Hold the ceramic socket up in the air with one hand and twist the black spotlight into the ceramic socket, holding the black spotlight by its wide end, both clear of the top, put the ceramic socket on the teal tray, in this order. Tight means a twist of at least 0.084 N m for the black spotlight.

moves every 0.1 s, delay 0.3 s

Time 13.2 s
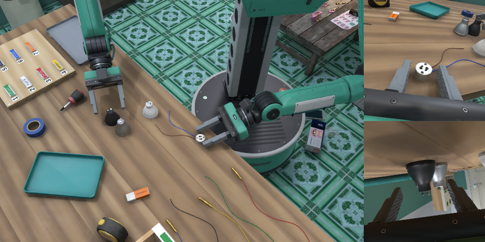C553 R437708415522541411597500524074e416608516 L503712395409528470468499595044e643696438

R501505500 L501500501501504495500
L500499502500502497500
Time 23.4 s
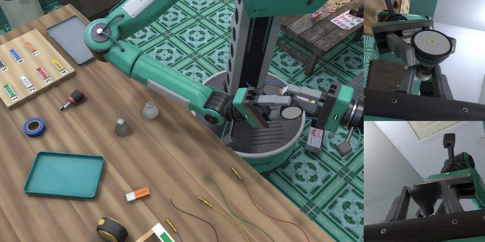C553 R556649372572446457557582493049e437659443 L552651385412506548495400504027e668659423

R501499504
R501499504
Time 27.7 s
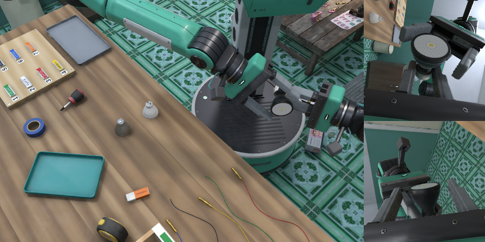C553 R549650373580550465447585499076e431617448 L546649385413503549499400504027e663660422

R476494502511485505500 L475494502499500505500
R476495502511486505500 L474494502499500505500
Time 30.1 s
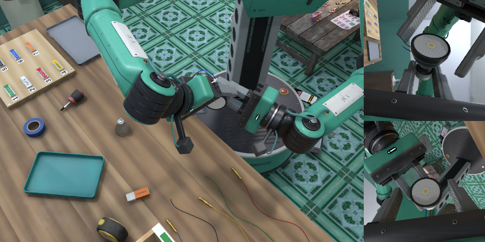C553 R513645374562562548429571499076e442618434 L510643386415483551523403506027e626663420

hold
hold
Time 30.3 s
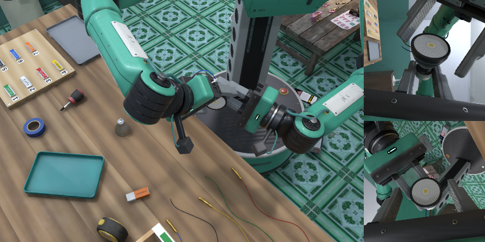C553 R513645374562562548429571499076e442618434 L510643386415483551523403506027e626663420

R501501501500501500460
R501502501500501501460
R500501502500501501460
R501499502499500500490
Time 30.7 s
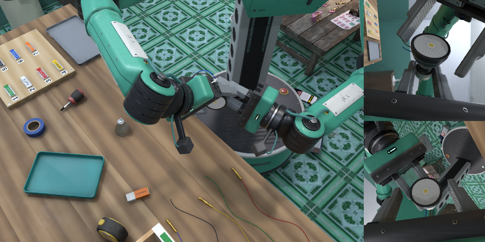C553 R513645374562562548429571499074e442618434 L510643386415483551523403506027e626663420

R501499502499500500490
R501499501500500500490 L501498501500500500500
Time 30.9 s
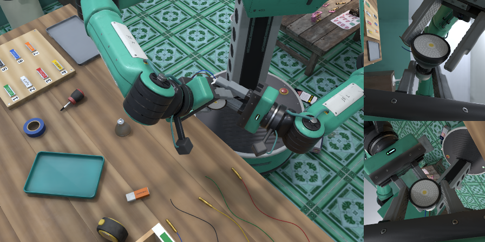C553 R513645374562562548429571500049e442618434 L510643386415483550523403506027e626663420

hold
hold
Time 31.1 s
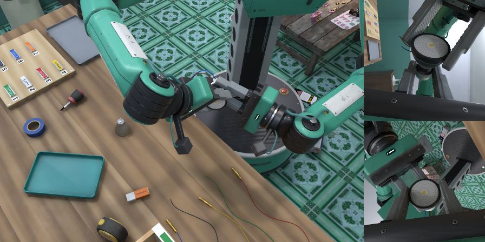C553 R513645374562562547429571500049e442618434 L510643386415483551523403506027e626663420

hold
hold
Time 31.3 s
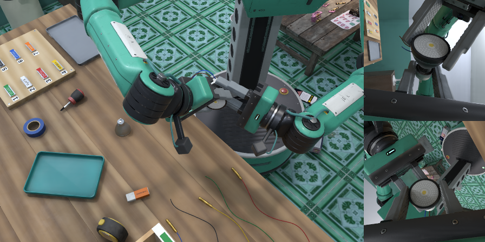C553 R513645374562562547429571500049e442618434 L510643386415484551523403506027e625663420

L502499502500500500519
hold
L501499501
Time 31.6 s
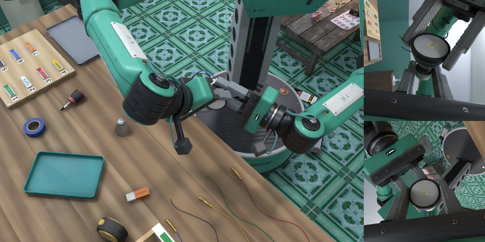C553 R513645374562562547429571500049e442618434 L510643386415483551523403506027e625663420

hold
L503499501
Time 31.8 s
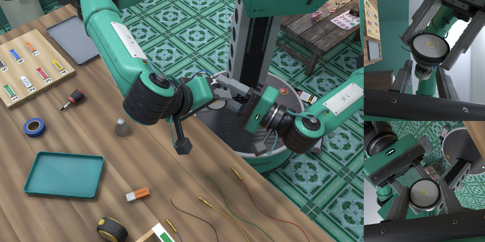C553 R513646374562562547429571500049e442618434 L510643386415484551522403506046e626663420

L508500501
L515501500
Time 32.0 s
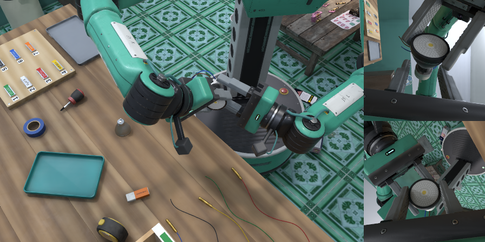C553 R513646374562562547429571500049e442618434 L510643385415484551522403506046e626663420

L521502498
R500498501498501501500 L527501497
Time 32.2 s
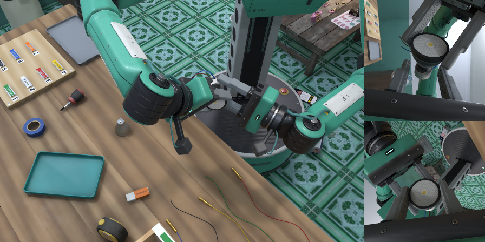C553 R513646374562562547429571500049e442618434 L510643385415484551522403506046e626663420

R498498500496502502500 L534499496
R493498499493503504500 L535496496
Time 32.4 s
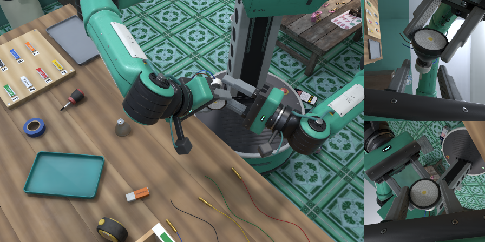C553 R513646374562562547429571500049e442618434 L514644385415484551522403506046e628664420

R487500497490505506500 L531493496e520495498
R480502497488506507500e488494515 L523491496
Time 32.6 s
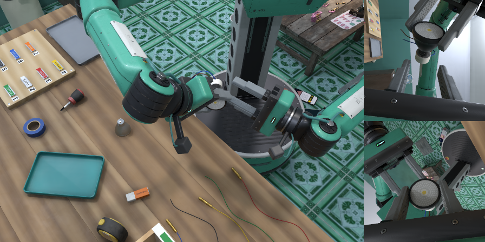C553 R513645373562565544428570499049e441618435 L522644383415484550522403506046e636665420

R475504497487507507500e485495519 L516491497
R471506496485507507500 L511493498
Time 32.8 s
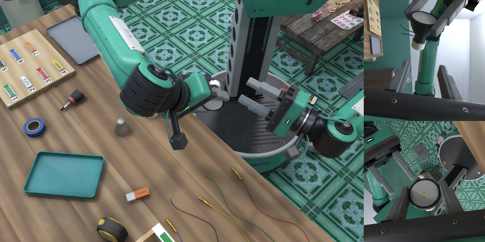C553 R511646373561569539426567497049e440617436 L528643382415483550523403506046e639665420

R468508496485507508500
R467509497485508509500
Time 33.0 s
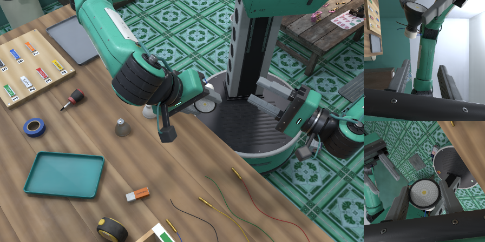C553 R504647371558577527422562494049e435616442 L533641381415484551522403506046e644663420

R466510497485508508500
R465510497486507508500
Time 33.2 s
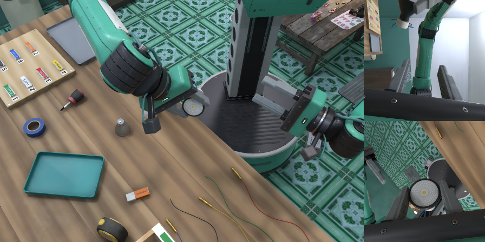C553 R499648370556581518419558492049e433616445 L534640381415484551522403506046e645663420

R463511497486507508500
R463511497485507508500
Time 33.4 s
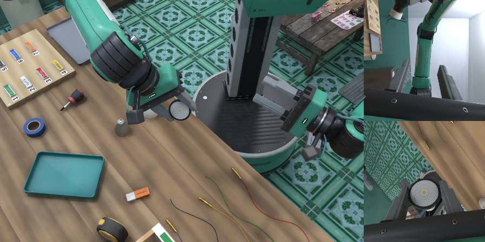C553 R491651369551586505415552491049e429617451 L534640381415484551522403506046e645663420

R462512497485507508500e487508528
R462513498485507508500e488507529
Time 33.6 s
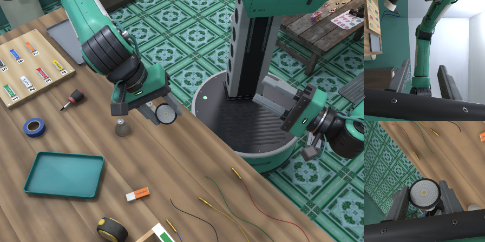C553 R483653368546588493411545490049e425619457 L534640381415484551522403506046e645663420

R461514498485508508500e489510529
R459514498485508509500e490514528
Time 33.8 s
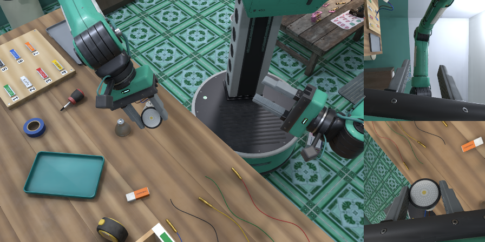C553 R475656367540589480408539490049e421621464 L534640381415484551522403506046e645663420

R459514498485507509500
R459516498485507508500
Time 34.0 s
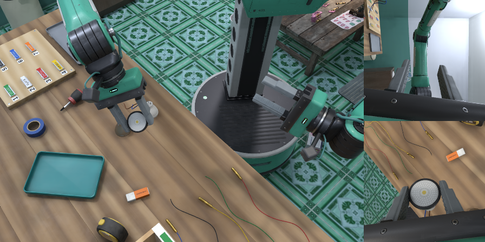C553 R464660366532588465405531491049e417624474 L534640381415484551522403506046e645663420

R458517498485508508500
R458518499486508508500
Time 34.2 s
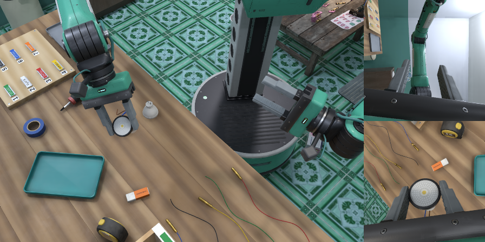C553 R455664366524585454403523493049e415628481 L534640381415484551522403506046e645663420

R457520499486507508500
R456522499485507508500
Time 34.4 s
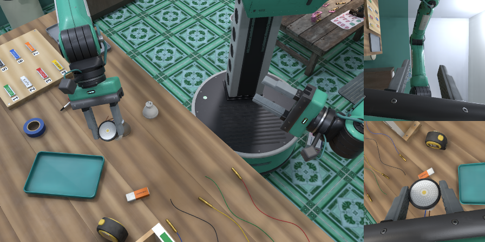C553 R447667365518582445402519496049e414629484 L534640381415484551522403506046e645663420

R456524500485508508500
R458528500487507507500
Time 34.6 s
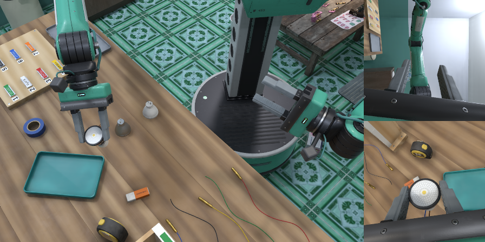C553 R438671364510576436401513500049e413632490 L534640381415484551522403506046e645663420

R460532500489505506500
R468532501493504504500
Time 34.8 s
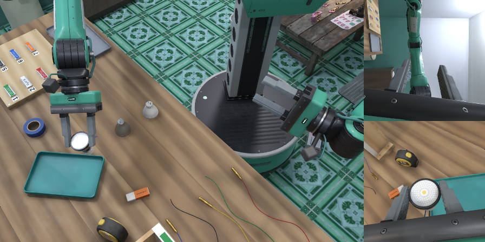C553 R428677364502569428400507504049e413633495 L534640381415484551522403506046e645663420

R478530502497502502500
R488525501
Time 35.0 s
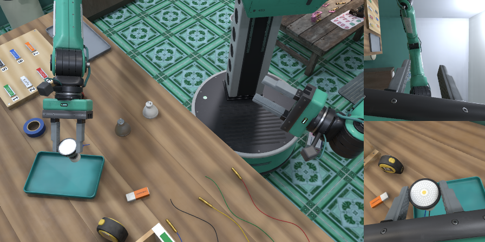C553 R419683363496562421400503508049e412634499 L534640381415484551522403506046e645663420

R494519501
R498511501
